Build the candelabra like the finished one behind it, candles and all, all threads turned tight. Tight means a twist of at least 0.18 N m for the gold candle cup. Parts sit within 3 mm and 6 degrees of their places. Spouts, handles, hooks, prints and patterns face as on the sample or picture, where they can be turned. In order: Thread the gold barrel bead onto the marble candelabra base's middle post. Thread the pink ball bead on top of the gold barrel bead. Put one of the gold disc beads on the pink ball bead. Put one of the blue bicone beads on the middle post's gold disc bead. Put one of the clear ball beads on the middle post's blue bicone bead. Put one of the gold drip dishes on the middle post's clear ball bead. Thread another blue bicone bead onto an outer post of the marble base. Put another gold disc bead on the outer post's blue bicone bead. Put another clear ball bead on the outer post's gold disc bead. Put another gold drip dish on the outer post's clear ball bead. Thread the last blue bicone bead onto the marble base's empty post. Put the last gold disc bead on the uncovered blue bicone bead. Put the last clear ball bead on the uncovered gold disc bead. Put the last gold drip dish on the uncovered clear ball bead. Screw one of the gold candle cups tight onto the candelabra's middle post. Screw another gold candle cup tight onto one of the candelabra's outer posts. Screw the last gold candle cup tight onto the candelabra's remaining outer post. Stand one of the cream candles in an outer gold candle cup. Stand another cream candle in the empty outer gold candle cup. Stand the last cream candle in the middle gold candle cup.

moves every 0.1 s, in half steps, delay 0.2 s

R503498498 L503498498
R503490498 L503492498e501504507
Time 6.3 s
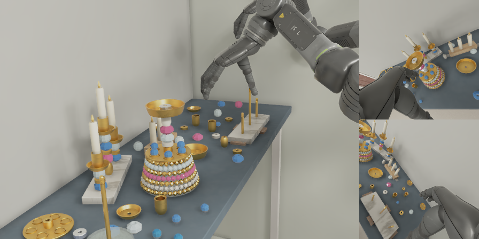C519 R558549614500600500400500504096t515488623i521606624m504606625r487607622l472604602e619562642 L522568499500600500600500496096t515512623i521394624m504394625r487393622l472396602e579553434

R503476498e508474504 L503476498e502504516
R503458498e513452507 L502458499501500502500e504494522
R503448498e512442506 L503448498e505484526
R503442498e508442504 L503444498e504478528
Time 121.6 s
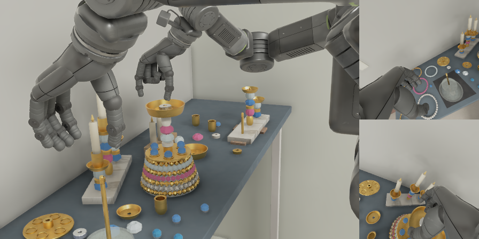C519 R475566492490598485420501559043t515507624i515587625m507544574r490540566l479539560e545552541 L463546376508598518591500458047t515484624i521422626m504422625r488422622l473420609e546498313

R459564428495506504500e471516439
R463572430495504504500e480530435
R466574433498504504500e484530434
R467578435497502502500e485526435
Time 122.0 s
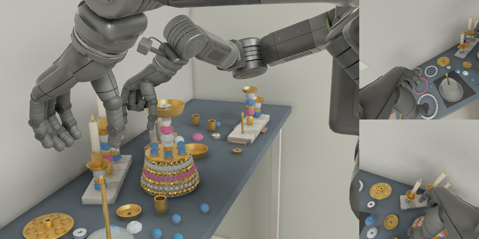C519 R465578475487598483422500563043t515507624i515587625m507544574r490540566l479539560e537554528 L463546376508598518591500458047t515484624i521422626m504422625r488422622l473420609e546498313

R468580436497502502500e482506443
R471580439497502502500e475486448
R472580444498502504500e476478446
R476582450497502502500e485498441
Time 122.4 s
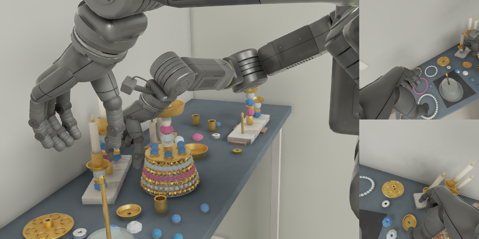C519 R458594460485597481423501564043t515507624i515587625m507544574r490540566l479539560e534558515 L463546376508598518591500458047t515484624i521422626m504422625r488422622l473420609e547498313

R480578455497502502500e497516437
R490566467
R495546481
R501524494500500503500e508522481
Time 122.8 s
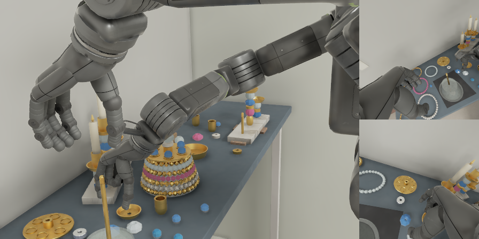C519 R452612449483597480424500566043t515507624i515587625m507544574r490540566l479539560e531558504 L463546376508598518591500458047t515484624i521422626m504422625r488422622l473420609e546498313

R503508500
hold
hold
hold
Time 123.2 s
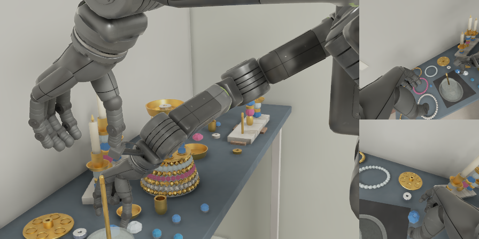C519 R452618446482596480425500566043t515507624i515587625m507544574r490540566l479539560e532562499 L463546376508598518591500458047t515484624i521422626m504422625r488422622l473420609e546498313

hold
hold
R503496500
hold
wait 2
